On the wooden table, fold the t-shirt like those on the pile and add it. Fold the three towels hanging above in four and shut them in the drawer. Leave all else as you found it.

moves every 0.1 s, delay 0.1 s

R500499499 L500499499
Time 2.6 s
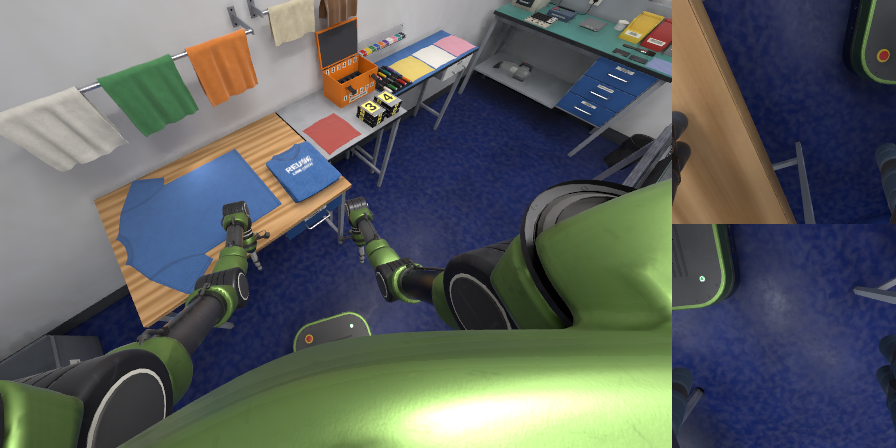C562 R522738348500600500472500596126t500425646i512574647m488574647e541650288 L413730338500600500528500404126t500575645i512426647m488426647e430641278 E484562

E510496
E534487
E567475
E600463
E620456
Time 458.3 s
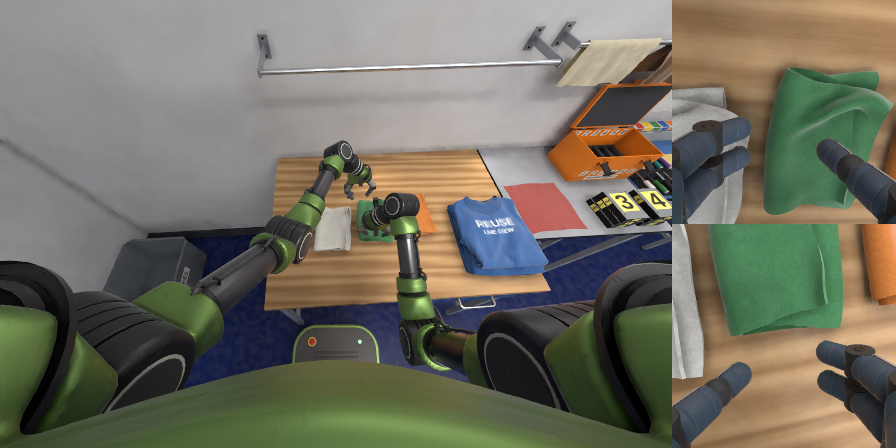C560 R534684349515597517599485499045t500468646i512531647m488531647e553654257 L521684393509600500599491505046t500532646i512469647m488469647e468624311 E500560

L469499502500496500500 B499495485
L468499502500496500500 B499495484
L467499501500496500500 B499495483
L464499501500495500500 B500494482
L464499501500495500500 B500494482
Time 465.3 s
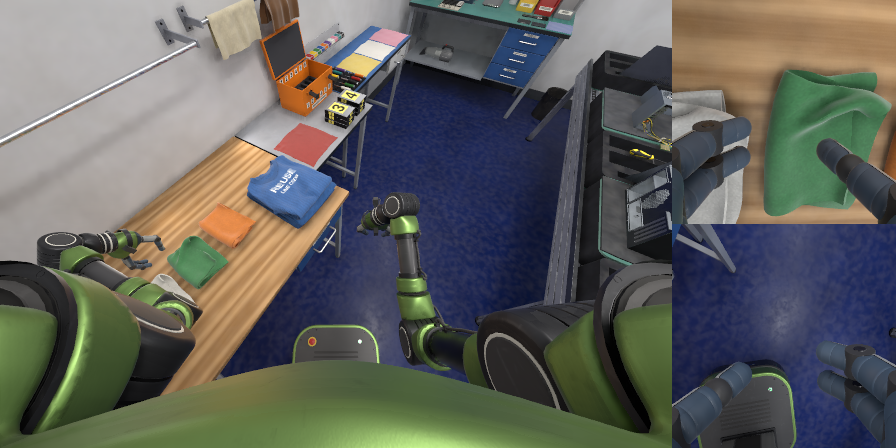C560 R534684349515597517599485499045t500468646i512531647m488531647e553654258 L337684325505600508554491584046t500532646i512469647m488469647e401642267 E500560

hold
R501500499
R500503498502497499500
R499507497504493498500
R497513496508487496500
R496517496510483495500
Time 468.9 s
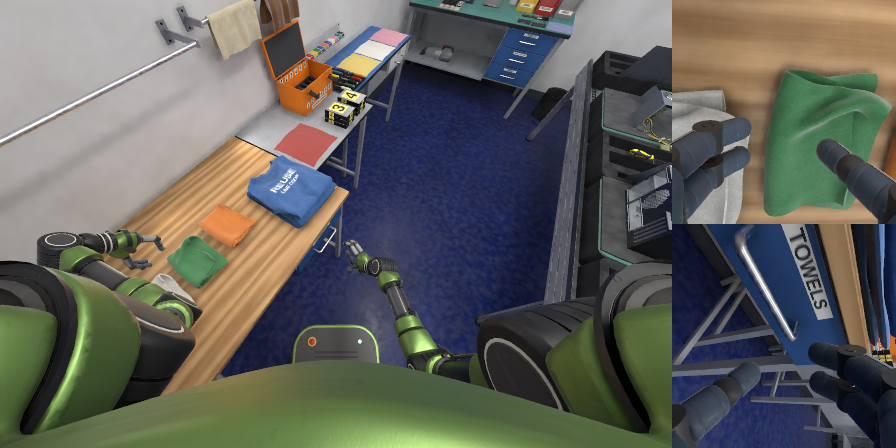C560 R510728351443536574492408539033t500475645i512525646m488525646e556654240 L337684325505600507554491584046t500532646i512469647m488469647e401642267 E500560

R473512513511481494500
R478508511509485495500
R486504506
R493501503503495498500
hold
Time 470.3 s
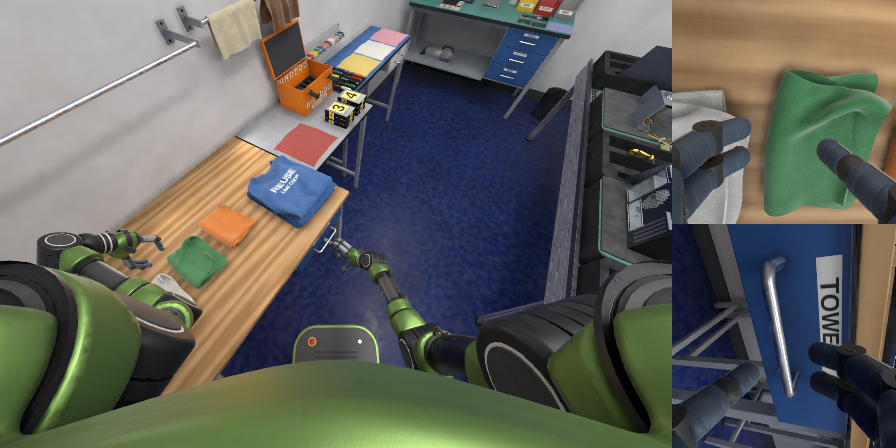C560 R499733356428531562476405520034t500474646i512525646m488525646e553654253 L337684325505600507554491584046t500532646i512469647m488469647e401642267 E500560

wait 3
R497501502t500501500i500499500m500499500
R494503506t500502500i500497500m500497500
R488505511t500508498i500495499m500495499
R483506515t500503500i500498500m500498500
R480508517t500506498i500496499m500496499
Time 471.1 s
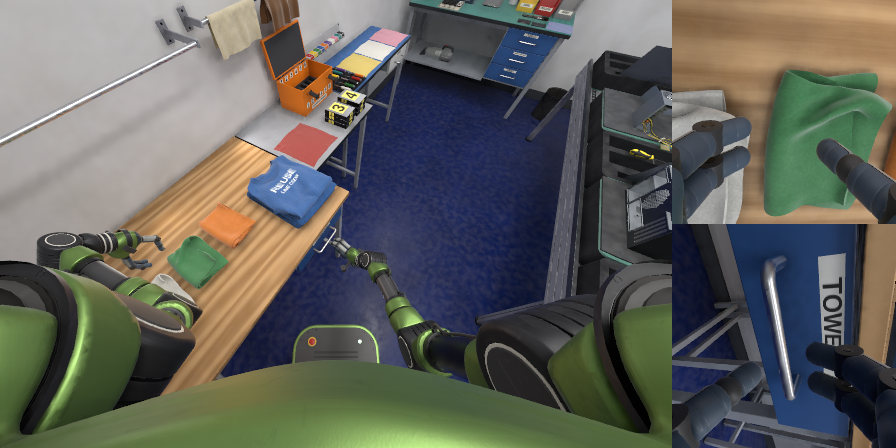C560 R497733358428531562476405520029t500477645i512523646m488523646e552654255 L337684325505600507554491584046t500532646i512469647m488469647e401642267 E500560

R480508518t500513495i500490497m500490497
R482507515t500502500i500499500m500499500
R486505513t500508498i500494499m500494499
R491503508t500492503i500504502m500504502
Rt500492503
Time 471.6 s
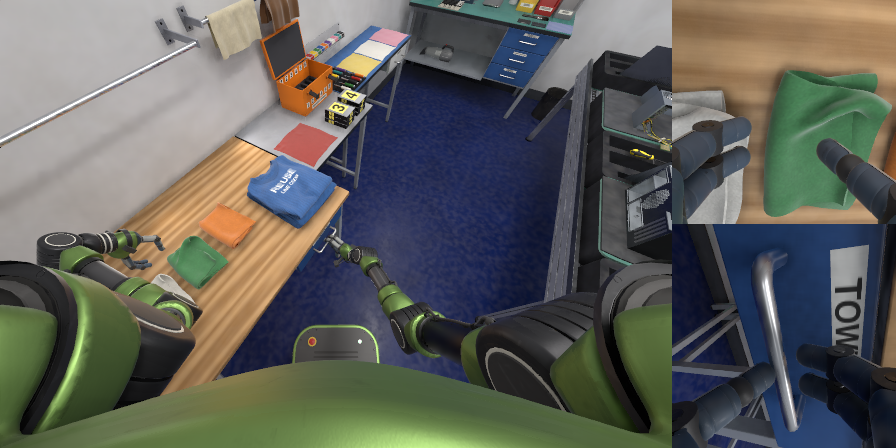C560 R490737364428531562476405520015t500485643i512517645m488517645e548652265 L337684324505600507554491584046t500532646i512469647m488469647e401642267 E500560

Rt500491503
R500500499t500501502i500497501m500497501
Rt500505500
Rt500507499i500495500m500495500
Rt500507498i500496499m500496499
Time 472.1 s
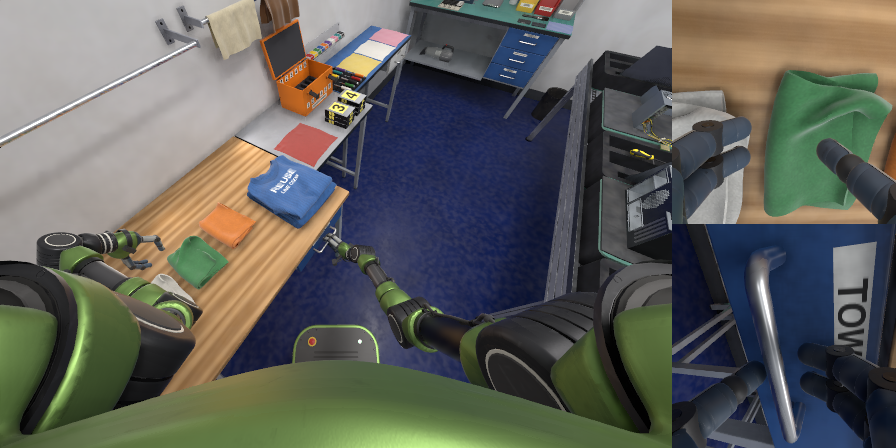C560 R489737365428531562476405520020t500480646i512517647m488517647e547652268 L337684324505600507554491584046t500532646i512469647m488469647e402642267 E500560

Rt500514495i500490497m500490497
Rt500501500i500495500m500495500
Ri500497501m500497501
Ri500498501m500503501
Rt500499500i500496500
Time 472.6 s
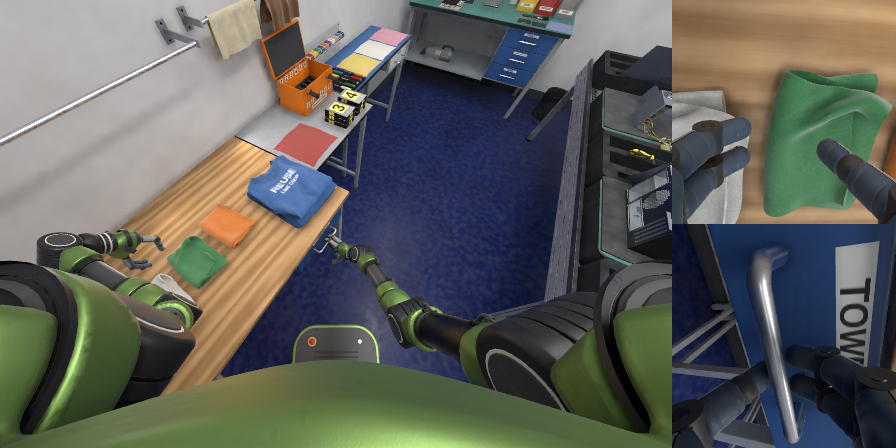C560 R489737365428531562476405520008t500485645i512510646m488510646e547652268 L337684324505600507554491584046t500532646i512469647m488469647e402642267 E500560

Ri500495500
Rt500507497i500496498m500494498
Rt500521490i500488493m500484493
Rt500531482i500480488m500475488
Rt500531480i500479487m500477488
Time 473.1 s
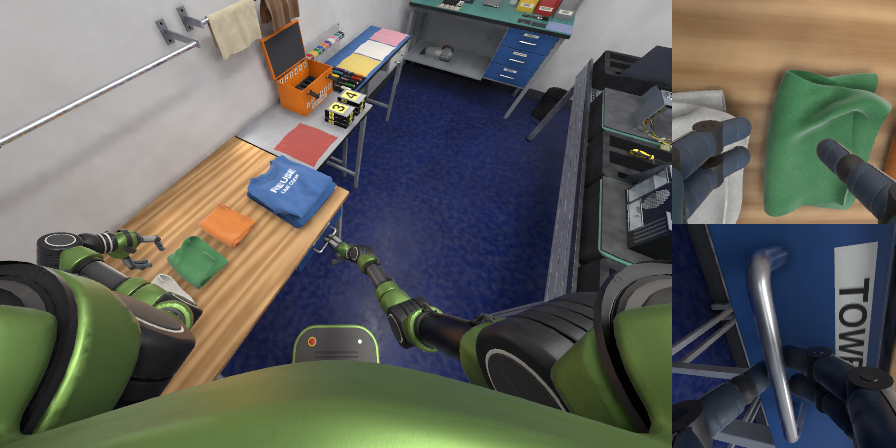C560 R489737365428531562476405520003t500487645i512504645m488509645e547652268 L337684324505600507554491584046t500532646i512469647m488469647e402642267 E500560

Rt500528482i500483490
Rt500524485i500486492
hold
hold
R503497499i500486492
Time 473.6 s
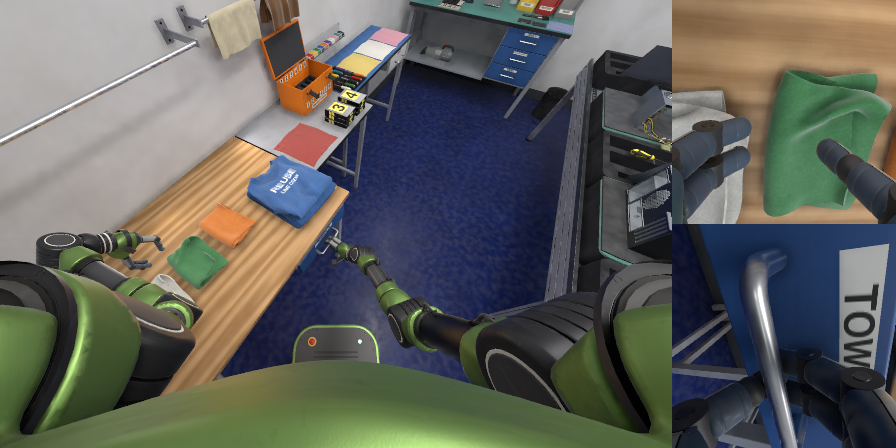C560 R489738364428531562477405520000t500494641i512497641m488498641e547652268 L337684324505600507554491584046t500532646i512469647m488469647e402642267 E500560

R504498497
R507499495
R510498493
R514498491m500486492
R518498489
R523498486
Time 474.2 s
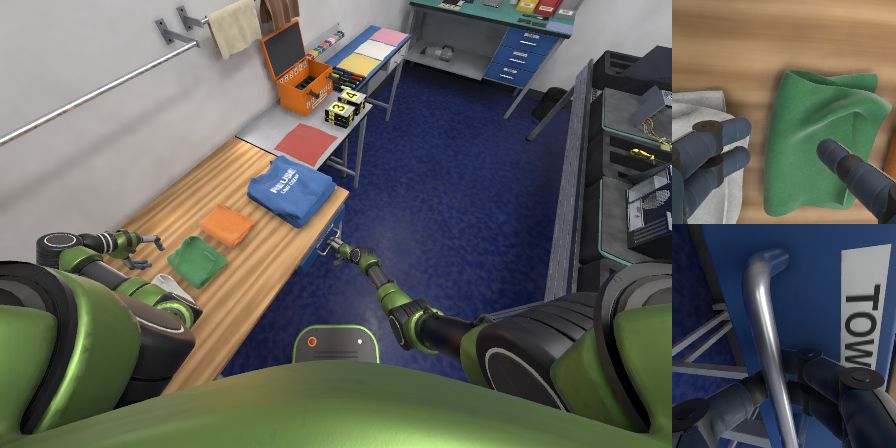C560 R491738363428531562476405520000t500494641i512497642m488499641e548652266 L337684324505600507554491584046t500532646i512469647m488469647e402642267 E500560

R526498484t500524485
R530498481t500491504i500507505m500506505
R534497479t500501501i500502502m500502502
R537498477t500514493i500491496m500492496
R539500475t500504498i500499500m500498499
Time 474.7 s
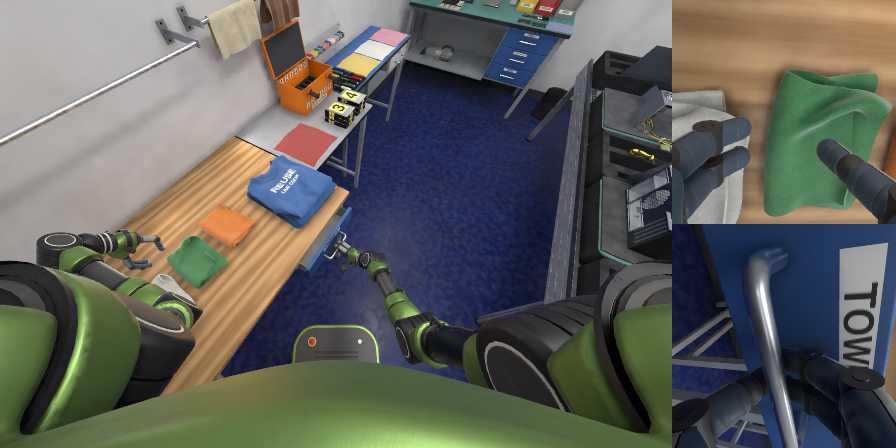C560 R500738358428531562476405520000t500490644i512499644m488502645e552654258 L337684324505600507554491584046t500532646i512469647m488469647e402642267 E500560

R540499475t500515492i500491495m500488494
R540499474t500525484i500483489m500480488
R540499474t500527482i500481488m500478487
R540498474
R540498475
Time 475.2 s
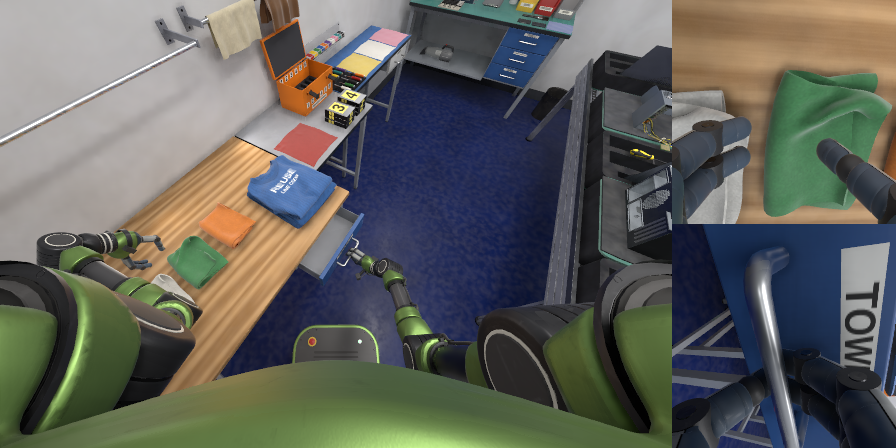C560 R515738349428531562476405520000t500494642i512496642m488499643e554655247 L337684324505600507554491584046t500532646i512469647m488469647e401642267 E500560

R539498475m500482489
R538498476
R536498477
R532498479
R528498482
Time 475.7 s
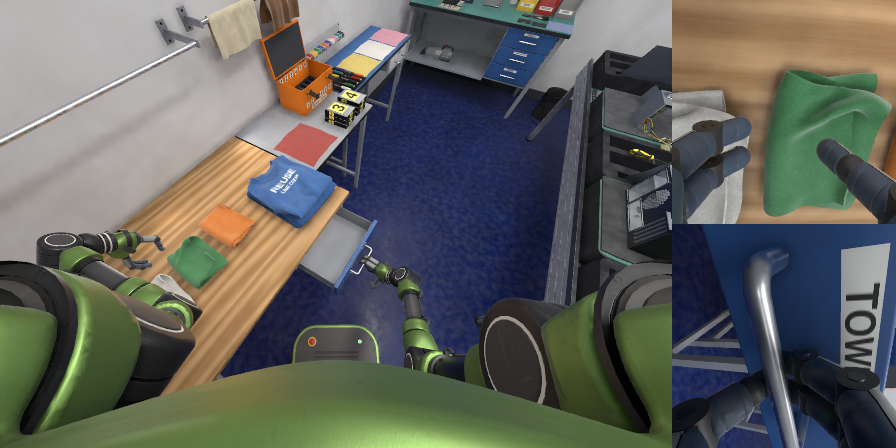C560 R529738340428531562476405520000t500494642i512495642m488498643e553654240 L337684324505600507554491584046t500532646i512469647m488469647e401642267 E500560

R521498486
R516498489
R510498493
hold
hold
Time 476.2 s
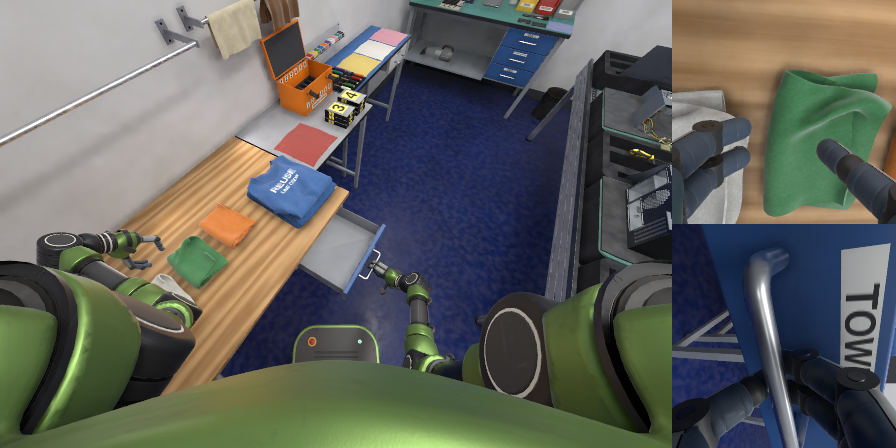C560 R537738336428531562476405520000t500494642i512495642m488498643e551654237 L337684324505600507554491584046t500532646i512469647m488469647e401642267 E500560

hold
hold
R504498497
R507498495
R510498493
R511498493
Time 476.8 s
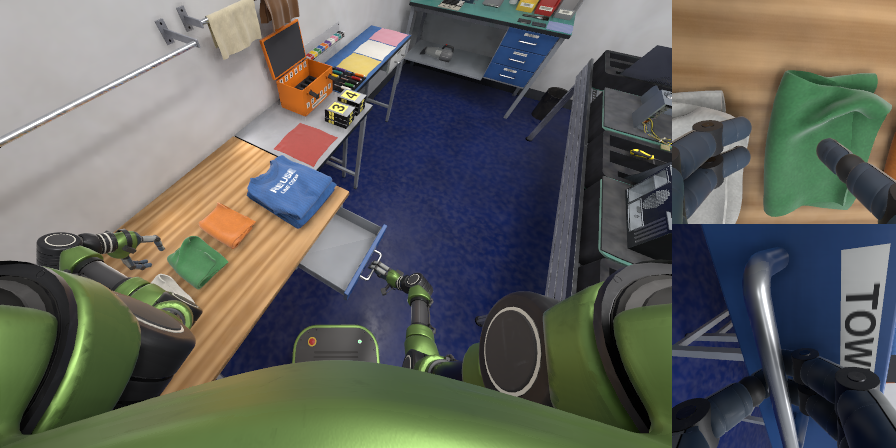C560 R539738335428531562476405520000t500494642i512495642m488498643e551654237 L337684324505600507554491584046t500532646i512469647m488469647e401642267 E500560

R511498493
R510498493
hold
hold
hold
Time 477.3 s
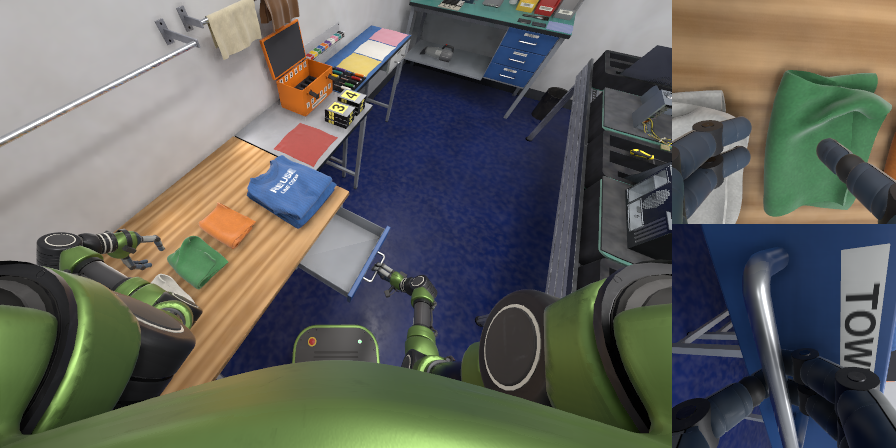C560 R542738333428531562476405520000t500494642i512495642m488498643e550654237 L337684324505600507554491584046t500532646i512469647m488469647e401642267 E500560

hold
R504498497
R507498495
R510498493
R511498492
R511498493
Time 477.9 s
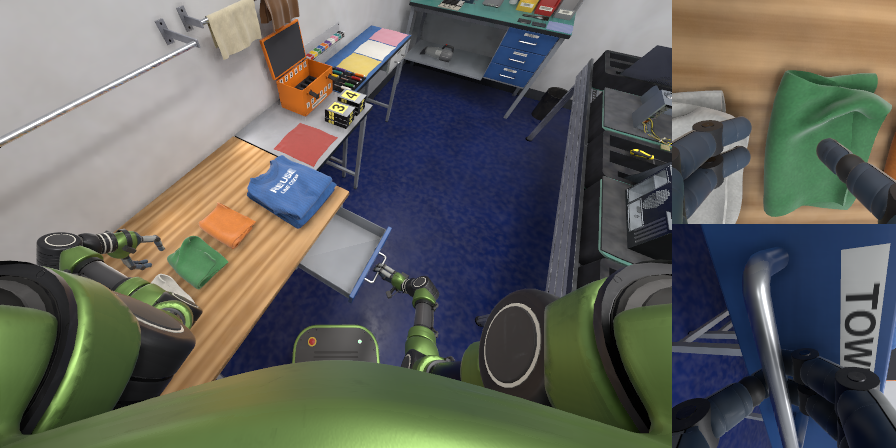C560 R544738332428531562476405520000t500494642i512495642m488498643e550654237 L337684324505600507554491584046t500532646i512469647m488469647e401642267 E500560

R510498493t500525484
hold
R505498496
hold
hold
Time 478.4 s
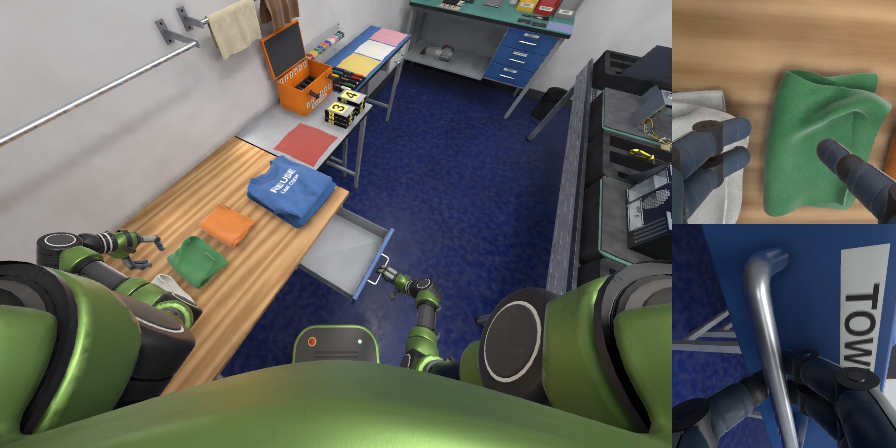C560 R546738330428531562477405520000t500494642i512495642m488498643e549654237 L337684324505600507554491584046t500532646i512469647m488469647e401642267 E500560

hold
R504498497
R507498495
R510498493
R511498493
R511498493
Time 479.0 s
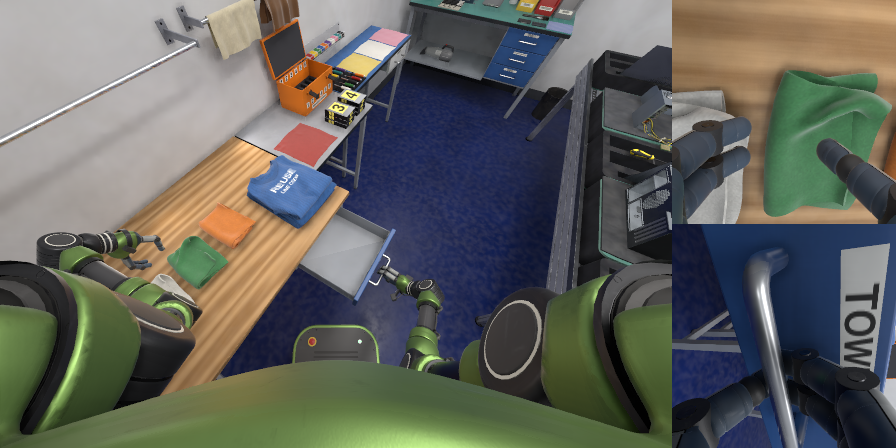C560 R548738329428531562477405520000t500494642i512495642m488498643e549654237 L337684324505600507554491584046t500532646i512469647m488469647e401642267 E500560

R510498493
Rm500482488
hold
hold
hold
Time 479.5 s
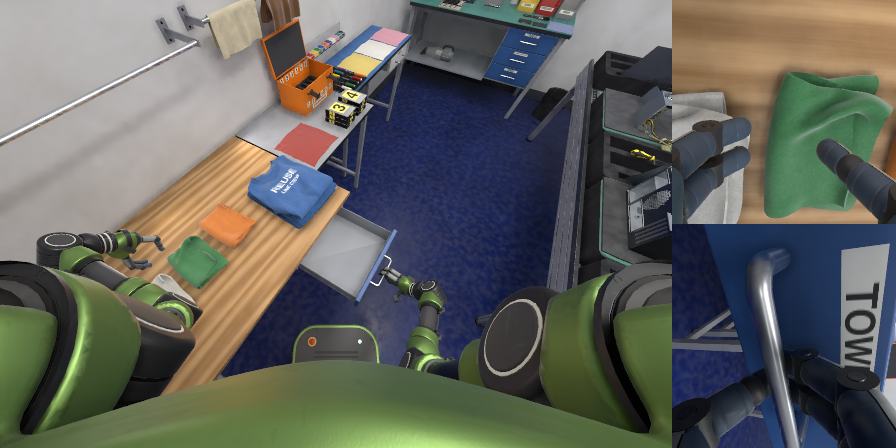C560 R550738328428531562477405520000t500494642i512495642m488499644e549654237 L337685324505600507554491584046t500532646i512469647m488469647e402642266 E500560

R504498497
R500498499
R500497500
Rt500525483m500481488
hold
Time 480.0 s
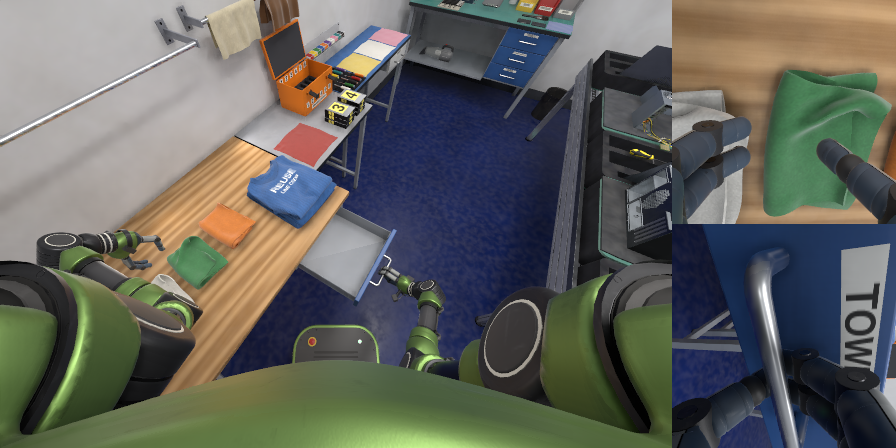C560 R548738329428531562477405520000t500494642i512495642m488498643e549654237 L337684324505600507554491584046t500532646i512469647m488469647e402642267 E500560

R502498498
R502498498
hold
hold
R500498499 B500499500
R498498500 B499497500
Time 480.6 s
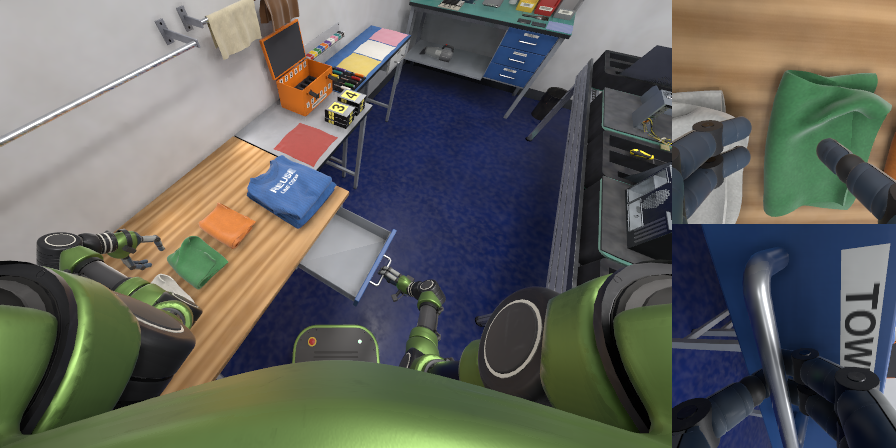C560 R548738329428531562477405520000t500494642i512495642m488498643e549654237 L337684324505600507554491584046t500532646i512469647m488469647e401642267 E500560

R496498501 B497494500
R493498503 B496492500
R491498503 B495490500
R489498504 B495489500
R487498505 B494487500
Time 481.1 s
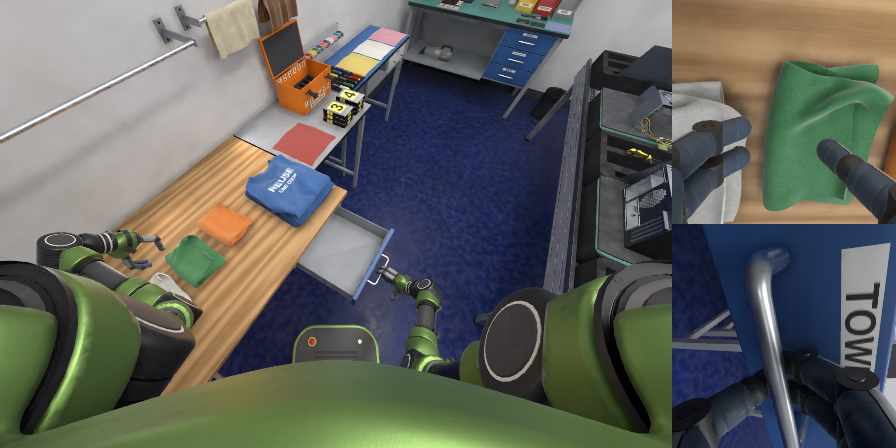C560 R546738330428531562476405520000t500494642i512495642m488498644e550654237 L337684324505600507554491584046t500532646i512469647m488469647e402642267 E500560

R486498505 B494486500
R485498506 B493486500
R485498506 B493486500
R485498506 B493486500
R485498505 B494486500
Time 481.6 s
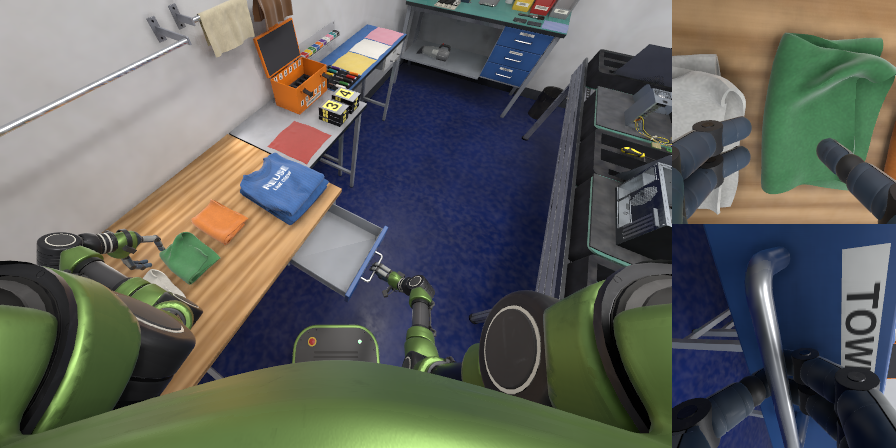C560 R539738333428531562476405520000t500494642i512495642m488498644e551654236 L337684324505600507554491584046t500532646i512469647m488469647e402642267 E500560

R486498505 B494487500
R488498504 B495488500
R490498503 B495490500
R492498502 B496492500
R494498501 B497494500
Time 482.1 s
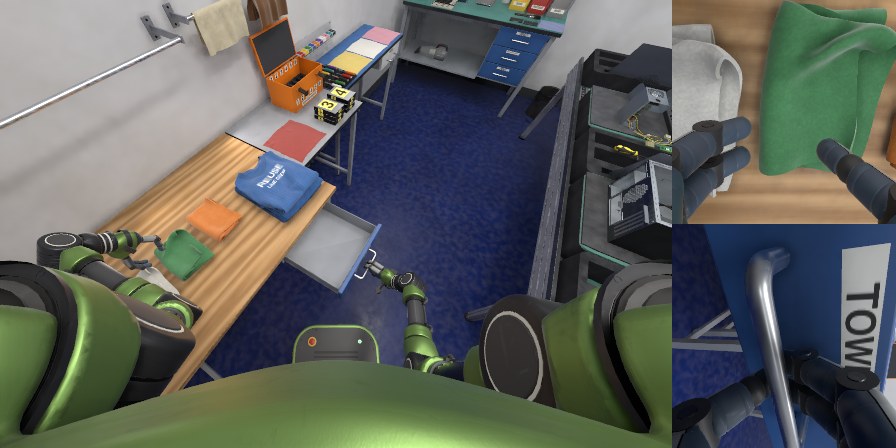C560 R532738336428531562476405520000t500494642i512495642m488498644e552654237 L337684324505600507554491584046t500532646i512469647m488469647e401642267 E500560

R496498500 B499496500
hold
hold
hold
hold
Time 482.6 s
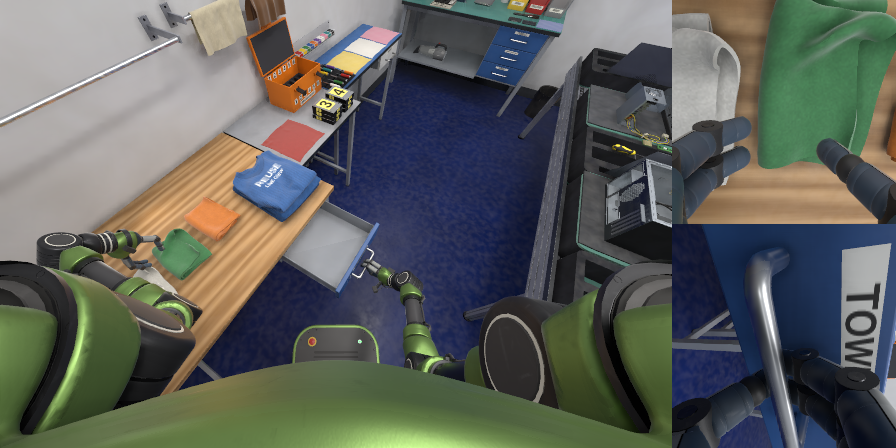C560 R530738337428531562476405520000t500494642i512495642m488498643e552654237 L337684324505600507554491584046t500532646i512469647m488469647e401642267 E500560

hold
hold
R501499499 L500503499
L498507500501501499500m500501500
L496514500502501499500
R501499499500500500500 L494519501503502498500t500499500i500501500
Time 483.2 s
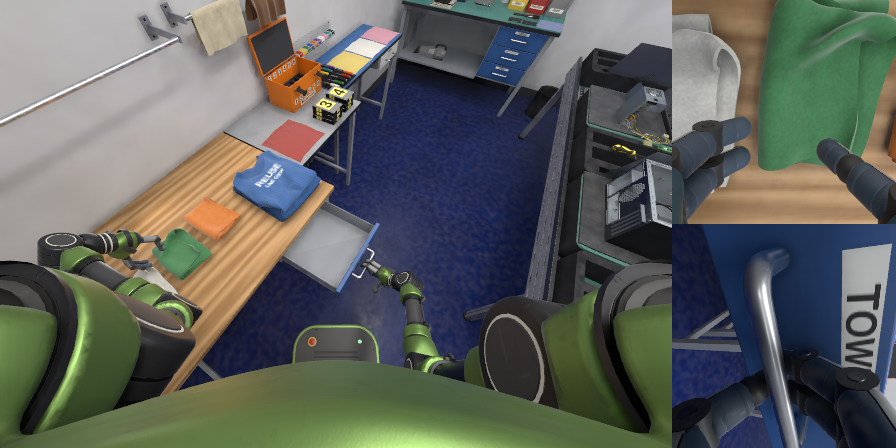C560 R530738337428531562477405520000t500495642i512495642m488497643e552654237 L337685325505600508554491584046t500532646i512469647m488469647e401641267 E500560

L494523501504502498500
L494524502504502498500
Rt500524484 L494522501503502499500
L495517500502502499500
L497510500
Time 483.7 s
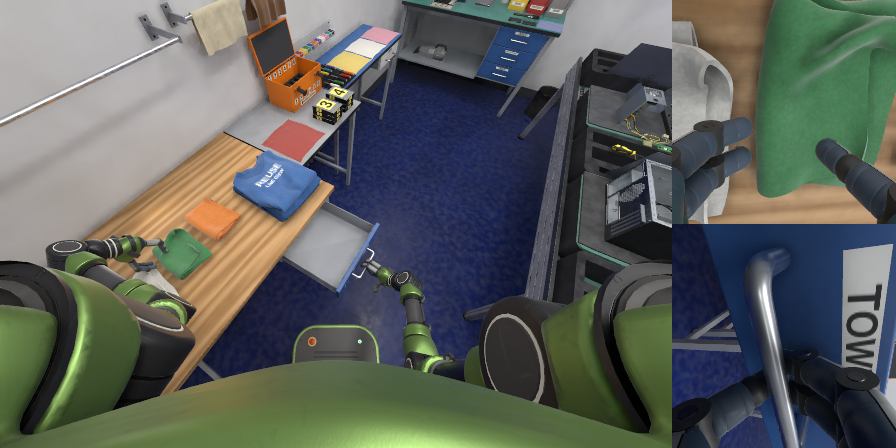C560 R530738337428531562477405520000t500495641i512495642m488497643e553654237 L334694326508599511556486582044t500531646i512470647m488470647e398640268 E500560

hold
L501501499501500500500
hold
hold
hold
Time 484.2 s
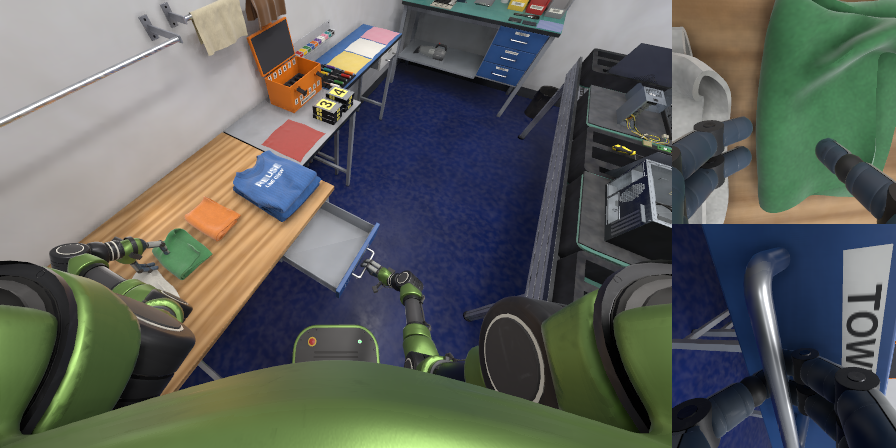C560 R530738337428531562477405520000t500495641i512495642m488497643e553654237 L333697326509599513557484581044t500531646i512470647m488470647e397639268 E500560

hold
hold
hold
L502498500
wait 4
L502502499
L502506498500499500500
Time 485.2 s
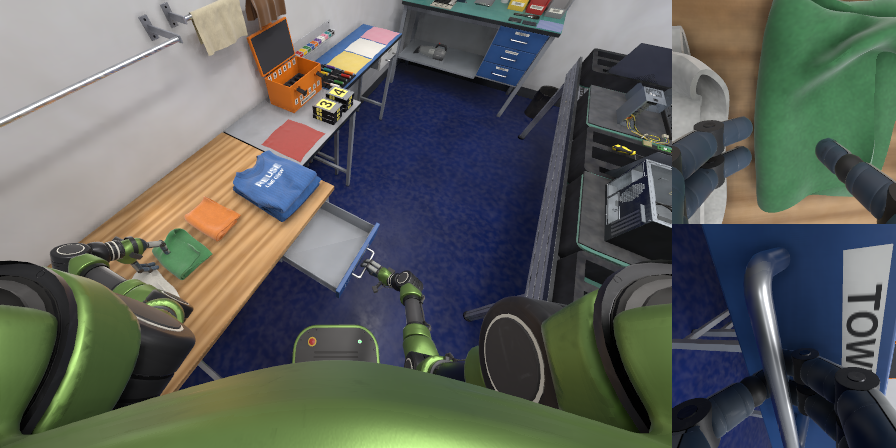C560 R530738337428531562476405520000t500495641i512495642m488497643e553654237 L334697326509599513557484581044t500531646i512470647m488470647e397639268 E500560

L503511498
L503515498500498500500
L503518498500498500500
L503519498500498500500
L503517498
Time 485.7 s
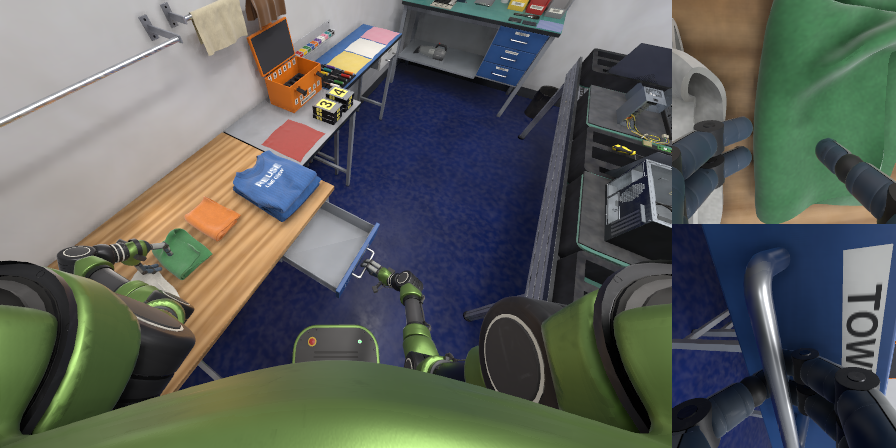C560 R530738337428531562476405520000t500495641i512495642m488497643e553654237 L334701326509599513555484582044t500531646i512470647m488470647e397639268 E500560

L503514498500498500500
L502511499
L502510499
L501507499
L501505499
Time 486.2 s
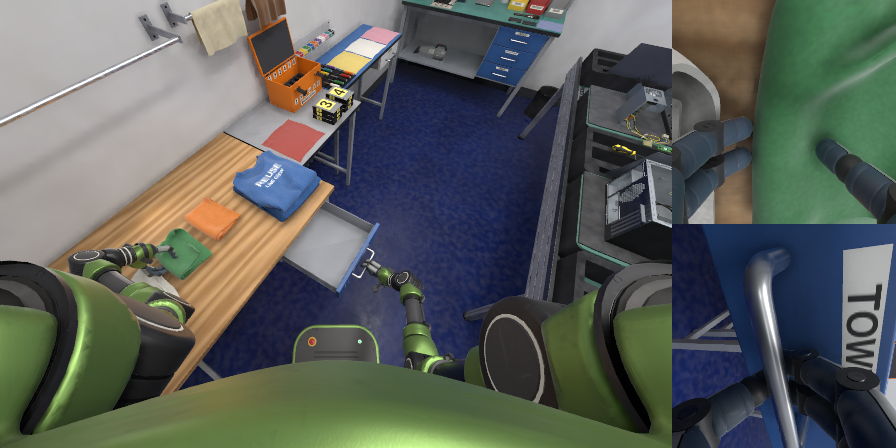C560 R530738337428531562476405520000t500495641i512495642m488497643e553654237 L335707326509599513554484583044t500531646i512470647m488470647e398639268 E500560

L501502500t500493499i500506499m500505499
L502501501t500482495i500514497m500513497
Lt500471489i500523493m500523494
L503500501t500467484i500526490m500526491
L503500501t500478489i500520493m500520493
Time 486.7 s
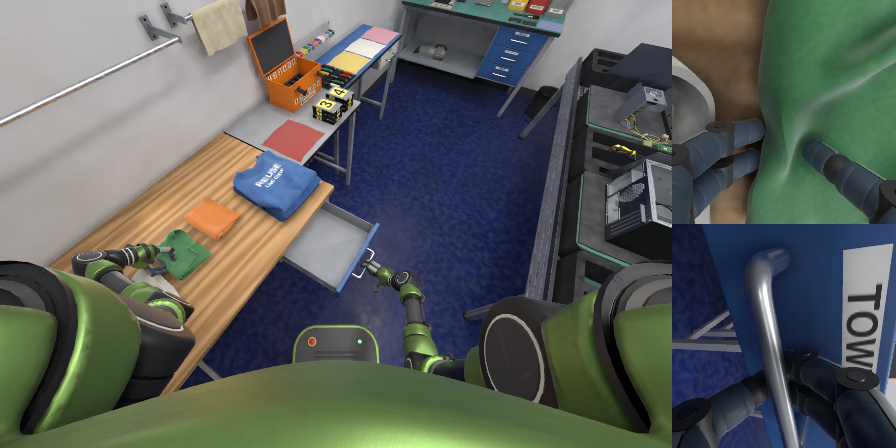C560 R530738337428531562477405520000t500495641i512495642m488497643e552654237 L335708326509599513553484583017t500516641i512482644m488481644e397639268 E500560

L503500502t500488496i500511498m500512497
L503500502t500493499i500506500m500507499
L503500502t500493499m500506499
L504501502t500494499i500506499m500506499
L504501503t500492498i500508498m500508498
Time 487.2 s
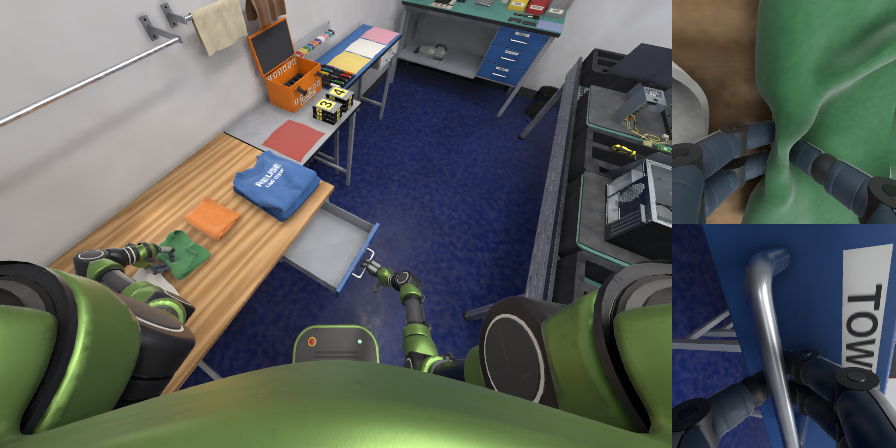C560 R530738338428531562477405520000t500495641i512495642m488497643e552654238 L335708327509599513553484583007t500511641i512487644m488486644e398639268 E500560

L504501503t500487495i500512496m500512496
L504501503t500484492i500515494m500515494
Lt500477487i500521491m500521491
L504502503t500477486i500521490m500522490
Lt500476486i500522490
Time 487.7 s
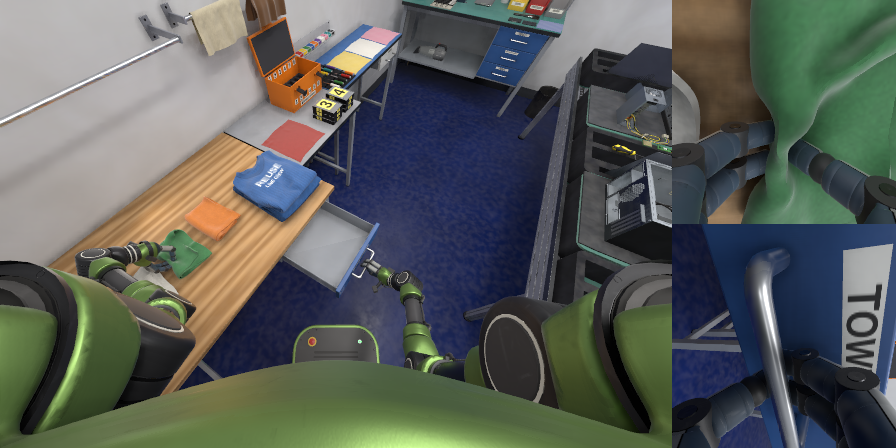C560 R530738338428531562477405520000t500495641i512495642m488497643e552654238 L336708328509599513553484583005t500510641i512488644m488487644e398639269 E500560

L504502503
L504502502
Lm500522490
L503502501
hold
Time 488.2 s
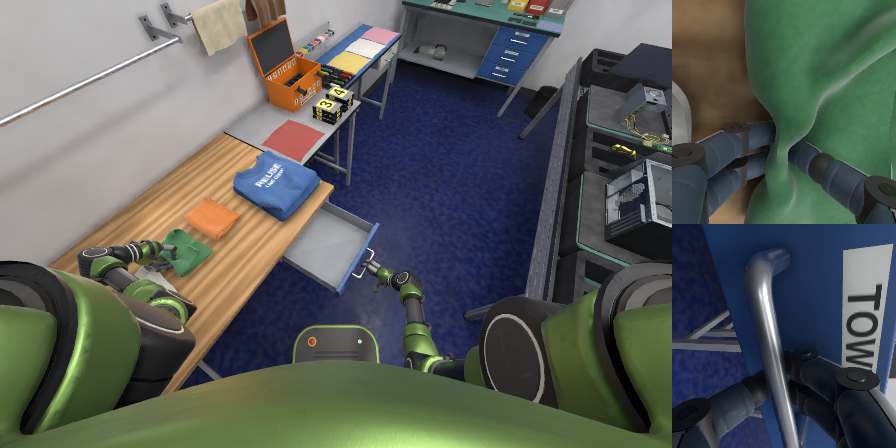C560 R530738338428531562477405520000t500495641i512495642m488497643e552654238 L337709329509599513553485583005t500510641i512488644m488488644e398640269 E500560

hold
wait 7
L502497500
L503491501
L504482502
L505474504
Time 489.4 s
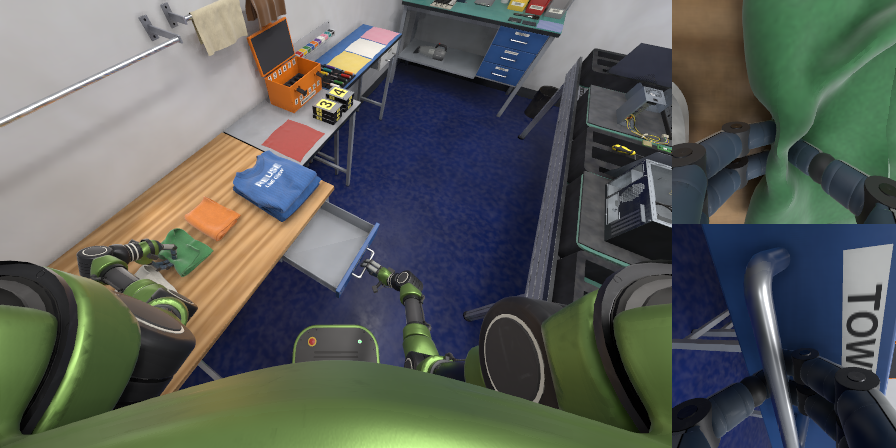C560 R530738338428531562476405520000t500495641i512495642m488497643e553654238 L337707330509599513553485583004t500510642i512488644m488488644e399640269 E500560

L506468506
L507466508
L509467509t500475485
L511468510
L512468511
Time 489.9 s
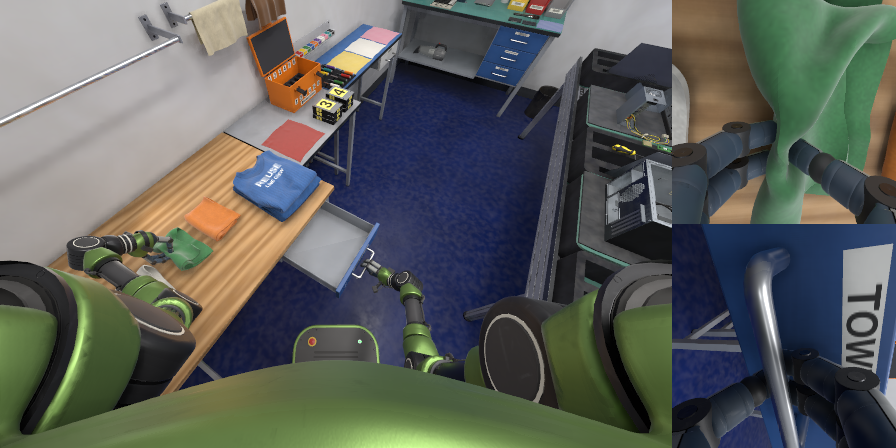C560 R530738337428531562477405520000t500495641i512495642m488497643e553654237 L340696333509599513553485583004t500510642i512488644m488488644e401641269 E500560

L512468511
L513468511
L514469511
L515469511500500501500
L516470511
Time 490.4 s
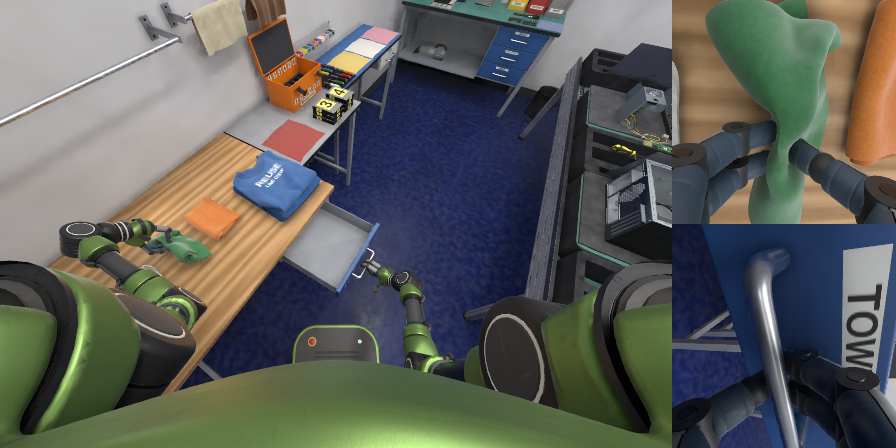C560 R530738337428531562477405520000t500495641i512495642m488497643e553654237 L344684337509599513553485583004t500510642i512488644m488488644e403642270 E500560

L518470511
L519472510
L522474511
L525477511499501500500
L528481510500501500500
